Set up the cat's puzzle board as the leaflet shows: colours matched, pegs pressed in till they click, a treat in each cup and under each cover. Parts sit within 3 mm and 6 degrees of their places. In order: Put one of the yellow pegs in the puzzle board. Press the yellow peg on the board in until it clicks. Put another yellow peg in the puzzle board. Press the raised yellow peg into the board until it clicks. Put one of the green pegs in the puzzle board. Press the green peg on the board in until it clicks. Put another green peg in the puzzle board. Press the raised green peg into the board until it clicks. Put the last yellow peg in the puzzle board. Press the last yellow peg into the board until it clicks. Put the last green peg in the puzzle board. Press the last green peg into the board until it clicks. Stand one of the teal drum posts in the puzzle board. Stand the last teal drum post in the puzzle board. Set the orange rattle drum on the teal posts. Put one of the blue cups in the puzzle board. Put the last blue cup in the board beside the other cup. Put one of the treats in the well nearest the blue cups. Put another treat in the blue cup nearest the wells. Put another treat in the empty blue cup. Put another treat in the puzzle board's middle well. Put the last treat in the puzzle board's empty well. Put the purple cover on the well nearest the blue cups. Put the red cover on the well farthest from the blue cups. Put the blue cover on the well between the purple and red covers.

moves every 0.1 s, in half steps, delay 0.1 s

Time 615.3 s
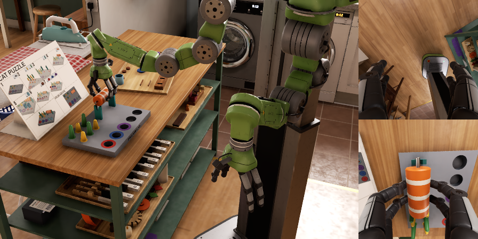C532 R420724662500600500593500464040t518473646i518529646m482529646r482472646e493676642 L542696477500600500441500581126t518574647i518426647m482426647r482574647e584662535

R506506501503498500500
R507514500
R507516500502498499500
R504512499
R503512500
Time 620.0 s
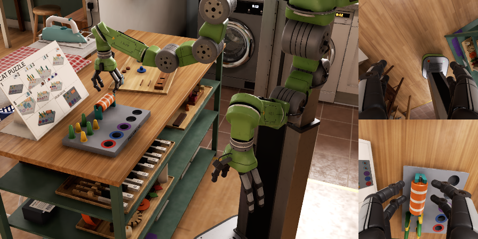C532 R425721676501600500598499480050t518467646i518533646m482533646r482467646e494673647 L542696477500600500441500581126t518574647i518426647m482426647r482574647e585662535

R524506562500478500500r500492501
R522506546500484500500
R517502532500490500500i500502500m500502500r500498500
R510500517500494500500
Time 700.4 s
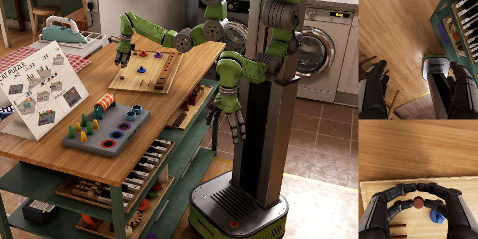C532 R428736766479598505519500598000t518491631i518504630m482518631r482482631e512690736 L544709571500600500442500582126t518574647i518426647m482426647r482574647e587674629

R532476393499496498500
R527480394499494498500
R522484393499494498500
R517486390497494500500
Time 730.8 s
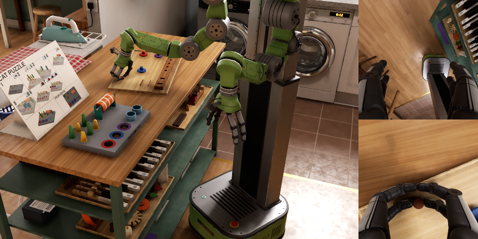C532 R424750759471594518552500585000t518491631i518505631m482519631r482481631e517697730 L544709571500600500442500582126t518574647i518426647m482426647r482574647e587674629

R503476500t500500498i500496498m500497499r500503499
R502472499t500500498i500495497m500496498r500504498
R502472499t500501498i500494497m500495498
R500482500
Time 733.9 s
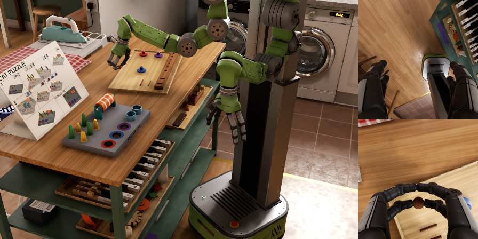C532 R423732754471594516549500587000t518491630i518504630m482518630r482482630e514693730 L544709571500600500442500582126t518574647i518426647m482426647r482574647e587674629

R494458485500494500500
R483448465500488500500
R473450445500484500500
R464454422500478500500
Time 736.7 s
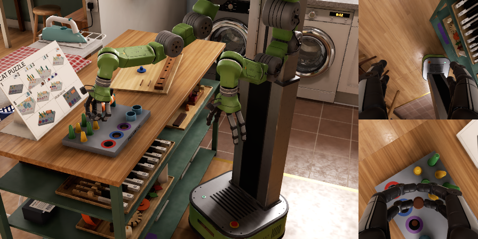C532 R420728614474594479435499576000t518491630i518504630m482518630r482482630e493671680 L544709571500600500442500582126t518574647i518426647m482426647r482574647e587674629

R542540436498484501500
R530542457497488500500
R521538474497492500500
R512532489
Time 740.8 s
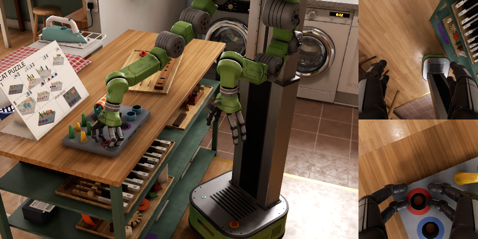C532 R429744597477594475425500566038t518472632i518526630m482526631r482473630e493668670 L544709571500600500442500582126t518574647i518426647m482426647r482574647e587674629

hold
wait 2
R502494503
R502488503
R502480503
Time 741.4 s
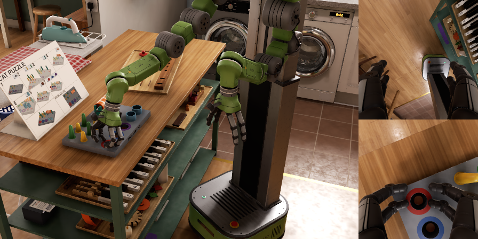C532 R430744597477594475425500567038t518473631i518527631m482527631r482473630e494668670 L544709571500600500442500582126t518574647i518426647m482426647r482574647e587674629

R502472503
R501464504
R497456512
R488442527500504500500
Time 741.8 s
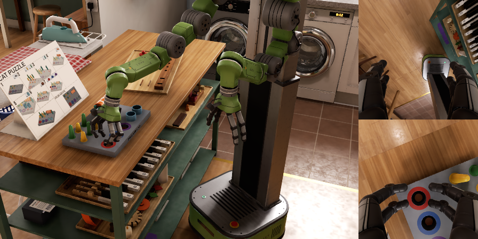C532 R430738597477594475425500566038t518473631i518527631m482527631r482473630e494669671 L544709571500600500442500582126t518574647i518426647m482426647r482574647e587674629

R473438548502510499500
R460446573500516497500
R453458593502520496500
R451470605503522498500
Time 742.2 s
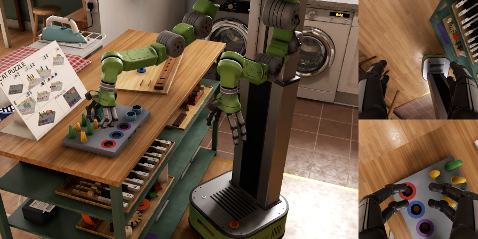C532 R423726609476594477431500572038t518473631i518527631m482527631r482473630e494670677 L544709571500600500442500582126t518574647i518426647m482426647r482574647e587674629

R453476606503522498500
R455484609503524498500
R458486610503524498500
R462490612503524498500
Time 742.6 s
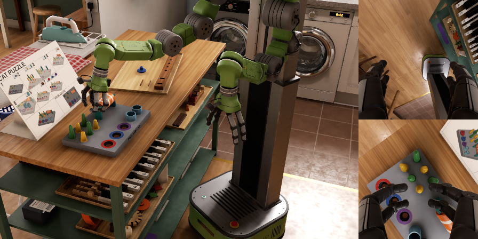C532 R413722631474595482444500583038t518473631i518527631m482527631r482473630e492673687 L544709571500600500442500582126t518574647i518426647m482426647r482574647e587674629

R465492612503524498500
R469494614502524499500
R474494615502524499500
R480496616503524498500
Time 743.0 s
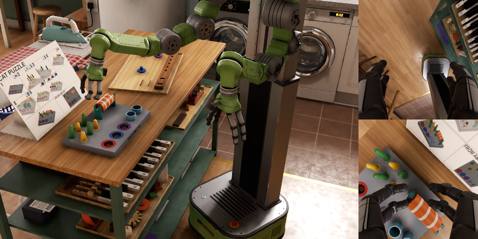C532 R406720654472595487459500591038t518473631i518527631m482527631r482473630e490676697 L544709571500600500442500582126t518574647i518426647m482426647r482574647e587674629

R481496617503526498500
R485498616502526499500
R490498616502526499500
R494498615502526499500
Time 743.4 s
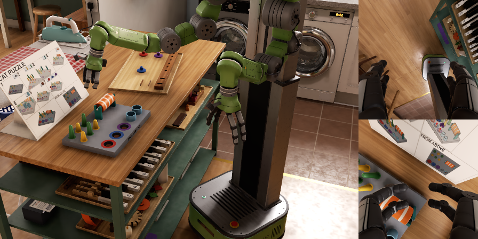C532 R402720679472596493476500597038t518473631i518527631m482527631r482473630e491678707 L544709571500600500442500582126t518574647i518426647m482426647r482574647e587674629

R500500616502526499500
R504500618502526499500
R508500617502526499500
R513500616502526499500
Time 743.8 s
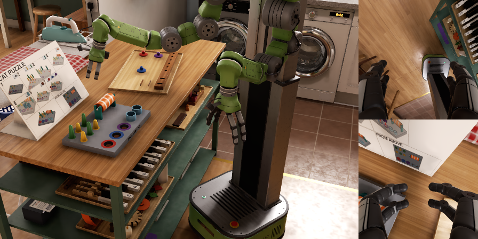C532 R402720704472596498495500600038t518473631i518527631m482527631r482473630e493680716 L544709571500600500442500582126t518574647i518426647m482426647r482574647e587674629

R516502614502526499500
R520502613503528500500
R526502613503528500500
R529502611502528499500
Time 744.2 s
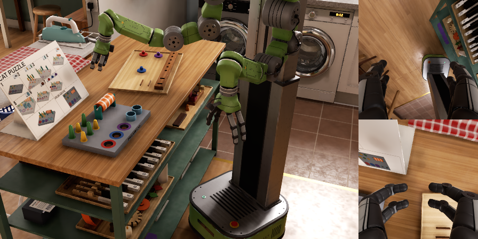C532 R406721728472596504514500599038t518473631i518527631m482527631r482473630e497683724 L544709571500600500442500582126t518574647i518426647m482426647r482574647e587674629

R532502611502528499500
R538504609502528499500
R541504607503528500500
R545504606503528500500
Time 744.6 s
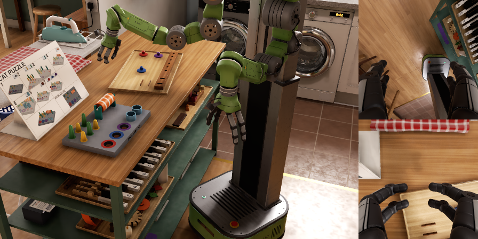C532 R413722752474596510534499594038t518473631i518527631m482527631r482473630e501684731 L544709571500600500442500582126t518574647i518426647m482426647r482574647e587674629

R549504604500528500500
R553504603500530500500
R556506600503530500500
R558506599503530500500
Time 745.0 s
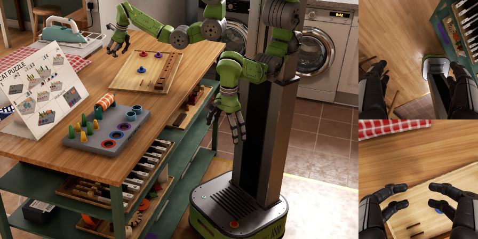C532 R425723776476596516555499583038t518473631i518527631m482527631r482473630e507686738 L544709571500600500442500582126t518574647i518426647m482426647r482574647e587674629

R562508598503530500500
R565508596503530500500
R569508594503530500500
R572510591501530502500
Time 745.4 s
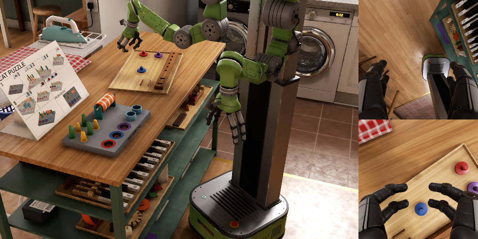C532 R436725795479595521570499571038t518473631i518527631m482527631r482473630e511688742 L544709571500600500442500582126t518574647i518426647m482426647r482574647e587674629

R573512590501530502500
R574514587504530502500
R577516585504530502500
R579520581503530500500
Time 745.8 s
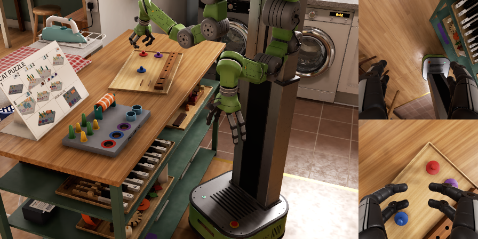C532 R452728814483595526584500554038t518473631i518527631m482527631r482473630e516689746 L544709571500600500442500582126t518574647i518426647m482426647r482574647e587674629

R575522576503528500500
R568526566504524502500
R557528555504520502500
R542532539503514500500
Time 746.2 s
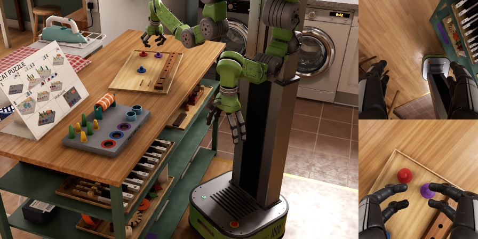C532 R467733829487594530593500537038t518473631i518527631m482527631r482473630e520691750 L544709571500600500442500582126t518574647i518426647m482426647r482574647e587674629

R527530522503508500500
R514522509503504500500
R507514502
R503506500
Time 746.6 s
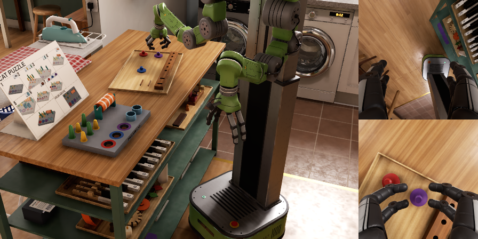C532 R471739833489594532595500532038t518473631i518527631m482527631r482473630e522693751 L544709571500600500442500582126t518574647i518426647m482426647r482574647e587674629

hold
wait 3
R503498498
hold
R503498498
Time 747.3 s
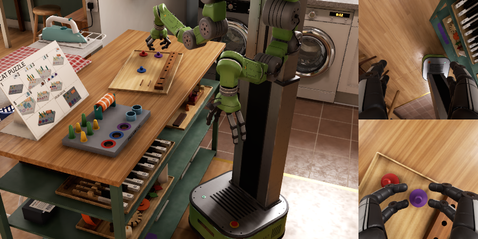C532 R471740833489594532595500532038t518473631i518527631m482527631r482473630e522693751 L544709571500600500442500582126t518574647i518426647m482426647r482574647e587674629

hold
hold
R502506499500502500500t500502500i500498500m500498500r500502500
R502516496t500505500i500495500m500495500r500505500
R503524498
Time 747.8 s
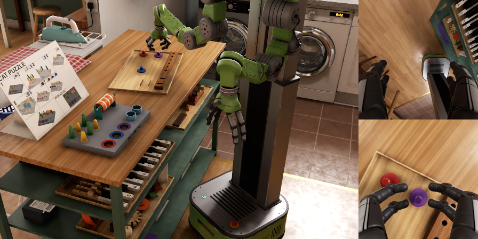C532 R472741833489594532595500531036t518474631i518527631m482526631r482473630e522693751 L544709571500600500442500582126t518574647i518426647m482426647r482574647e587674629

R502526499i500495500m500495500r500505500
R503520500500500500500t500502500i500495500m500495500r500505500
R502516499i500495500m500495500r500505500
Rt500502500i500495500m500495500r500505500
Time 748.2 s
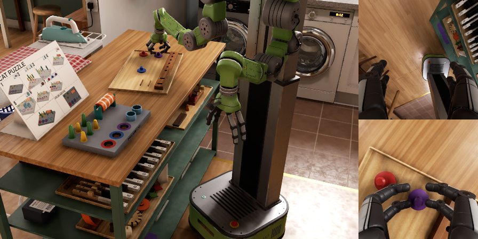C532 R472746833490594532595500531026t518479631i518520630m482520631r482479630e523695750 L544709571500600500442500582126t518574647i518426647m482426647r482574647e587674629

Rt500503500i500495500m500495500r500505500
Rt500504500i500495500m500495500r500505500
Rt500504500i500495500m500498500r500502500
Rt500504500i500495500m500500499r500499500
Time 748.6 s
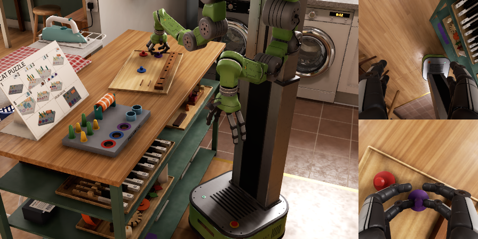C532 R472746833490594532595500531017t518482631i518515631m482516631r482484631e523695750 L544709571500600500442500582126t518574647i518426647m482426647r482574647e587674629

Rt500504500i500495500m500501499
Rt500504500i500495500
Rt500504500i500495500
Rt500504500i500495500
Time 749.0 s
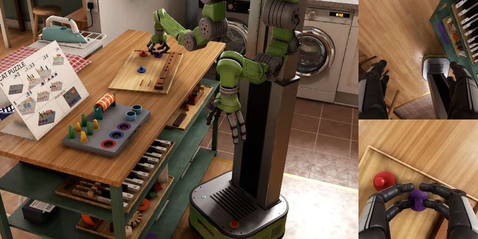C532 R472746833490594532595500531006t518487631i518509631m482517630r482482631e523695750 L544709571500600500442500582126t518574647i518426647m482426647r482574647e587674629

Rt500504500i500496500
Rt500504500i500497500
Rt500504500
R503496500t500504500
R503490500t500504499
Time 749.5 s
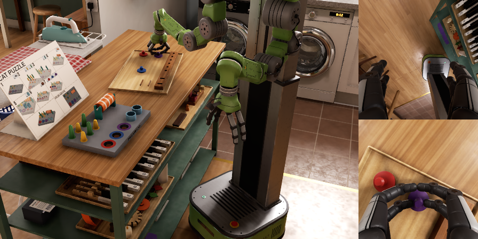C532 R472746833490594532595500531000t518492631i518505631m482517630r482482631e523695750 L544709571500600500442500582126t518574647i518426647m482426647r482574647e587674629

R502482499t500500498i500496498m500497499r500503499
R502478499t500500498i500495497r500504498
R502474499t500501498m500496499r500504498
R502474499
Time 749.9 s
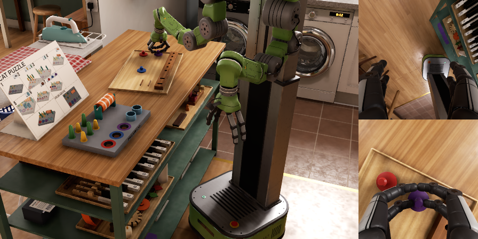C532 R472743833489594533595500531000t518492631i518505631m482516630r482483630e523694750 L544709571500600500442500582126t518574647i518426647m482426647r482574647e587674629

R503482500r500503499
hold
hold
hold
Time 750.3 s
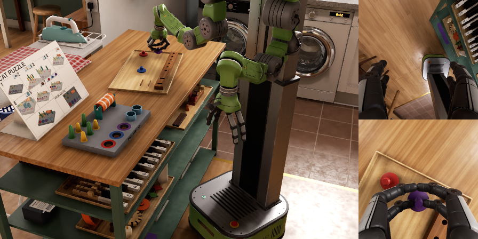C532 R472740833490594532595500531000t518492631i518504630m482516630r482484630e522693751 L544709571500600500442500582126t518574647i518426647m482426647r482574647e587674629

R496482491500498500500
R487464480500494500500
R474454462499490498500
R462456446499486498500t500502499
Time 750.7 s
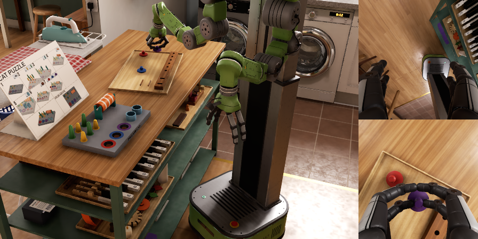C532 R470736830489594532594500534000t518492631i518504630m482516630r482484630e522693750 L544709572500600500442500582126t518574647i518426647m482426647r482574647e587674629

R450458430497480500500
R444462420496476498500
R443466412496476498500t500501499i500497498
R445468411496476498500
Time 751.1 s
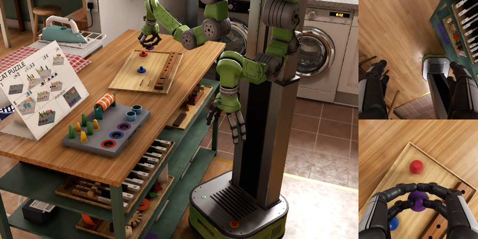C532 R458727815486595529588499547000t518492631i518504630m482516630r482484630e520691746 L544709571500600500442500582126t518574647i518426647m482426647r482574647e587674629

R445472408496474498500
R447474407499472498500
R450478405499472498500
R453478402497474500500
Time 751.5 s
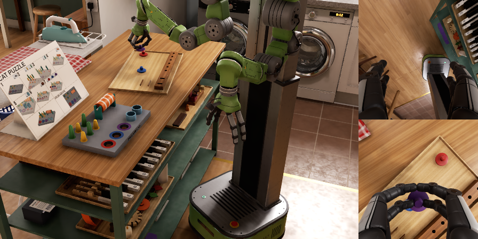C532 R446722795482595525578498563000t518491631i518504630m482516630r482484630e518689740 L544709571500600500442500582126t518574647i518426647m482426647r482574647e587674629

R458480401497474500500
R459482400497472500500
R461484399497472500500
R465486398497472500500
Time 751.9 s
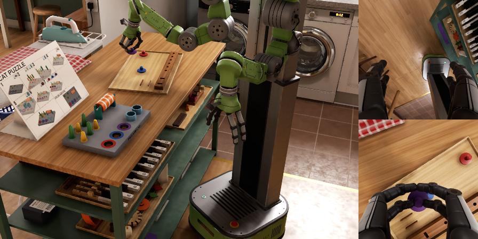C532 R437718774478595521564498577000t518491631i518504630m482516630r482484630e516688735 L544709571500600500442500582126t518574647i518426647m482426647r482574647e587674629

R470486397497472500500i500498499
R471486396497472500500
R475488394500472500500
R477488394500472500500
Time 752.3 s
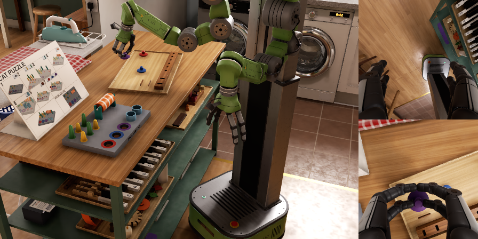C532 R430715752475596515547498588000t518491631i518504630m482516630r482484630e515686730 L544709571500600500442500582126t518574647i518426647m482426647r482574647e587674629

R483490392498472501500
R486492392498472501500
R491494392498472501500
R493494392497472500500
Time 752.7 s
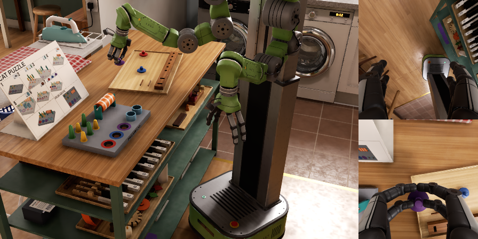C532 R425714726472596510526497597000t518491631i518504630m482516630r482484630e513685723 L544709571500600500442500582126t518574647i518426647m482426647r482574647e587674629

R498496391497472500500
R501498392498474501500
R503500392497474502500t500501499
R508502391497474502500
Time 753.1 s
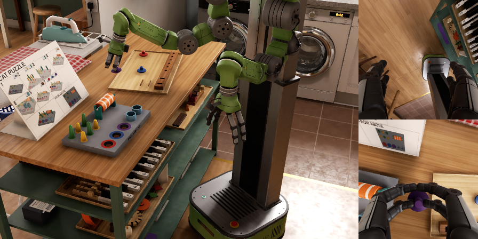C532 R424713706471596505509497600000t518491631i518504630m482516630r482484630e511685719 L544709571500600500442500582126t518574647i518426647m482426647r482574647e587674629

R511502392498474501500
R513504392498474501500
R517508394497474502500
R520510394497474502500
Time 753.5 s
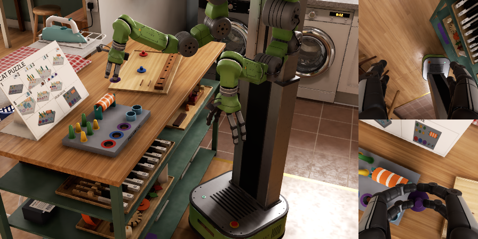C532 R426714682470595499490498599000t518491630i518504630m482516630r482484630e510685712 L544709571500600500442500582126t518574647i518426647m482426647r482574647e587674629

R523512395497476502500
R526516395497476502500
R528520398497476502500
R531526399497476502500
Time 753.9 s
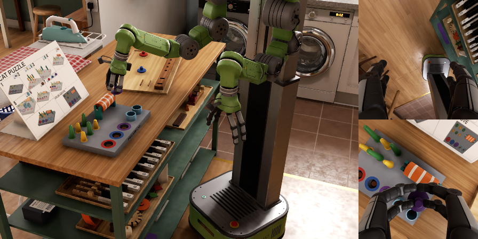C532 R431718659470595493472499596000t518491630i518504630m482516630r482484630e510685705 L544709571500600500442500582126t518574647i518426647m482426647r482574647e587674629

R532532403497478502500
R533540407497480502500
R529548423497482502500
R525552441497486502500
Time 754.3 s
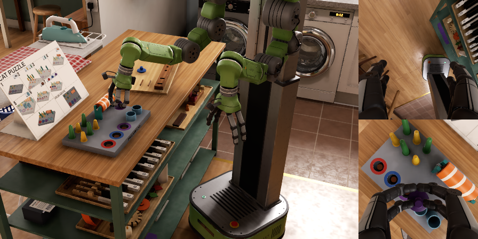C532 R437725638470594487458499591000t518491630i518504630m482516630r482484630e511686698 L544709571500600500442500582126t518574647i518426647m482426647r482574647e587674629

R517550462496492501500
R510544480496496501500
R504532492
R502522499498498501500
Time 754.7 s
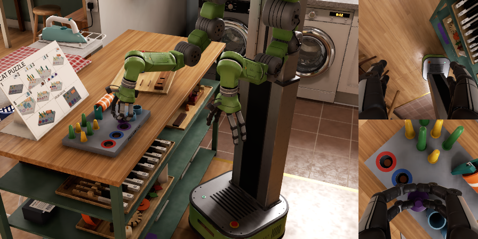C532 R440736630470594484453500588000t518491630i518504630m482516630r482484630e512689695 L544709571500600500442500582126t518574647i518426647m482426647r482574647e587674629

hold
hold
hold
hold
hold
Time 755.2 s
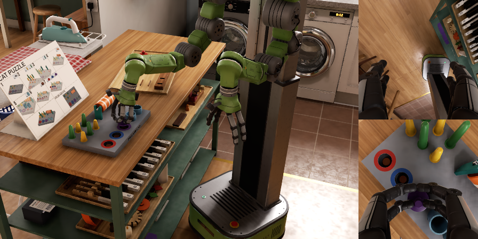C532 R440738630470594484452500588000t518491630i518504630m482516630r482484630e512690695 L544709571500600500442500582126t518574647i518426647m482426647r482574647e587674629

Rt500502499
R499500506
hold
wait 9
R503504500501500502500
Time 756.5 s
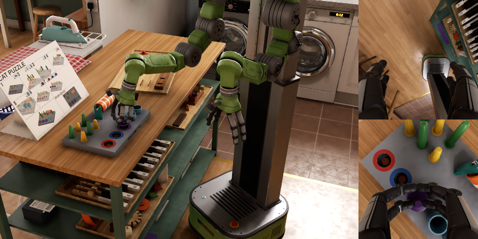C532 R440738631470594484452500588000t518491630i518504630m482516630r482484630e512690696 L544709571500600500442500582126t518574647i518426647m482426647r482574647e587674629

R506510501502500503500
R506512501502500503500t500501499
R503510500
R501508502
